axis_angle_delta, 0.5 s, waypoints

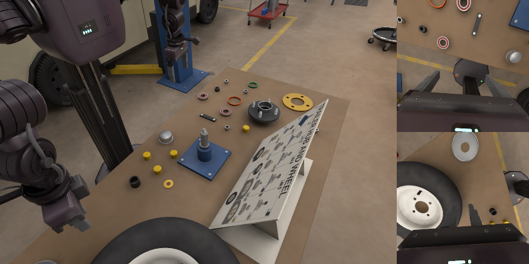R 514 -430 209, 0 1 -100, -92 39 0, 27. L 300 200 181, 0 0 -100, 17 -99 0, 110. Base. Camera 847 -454 664, -41 58 -71, 84 55 -4

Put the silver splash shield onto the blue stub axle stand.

right position: -2.8 -11.0 -6.7; rotation: -0.93 0.37 -0.04 0.2
left position: 0.1 -0.1 0.0; rotation: 0.25 0.97 0.01 0.1
base: 0.0 0.0 0.0
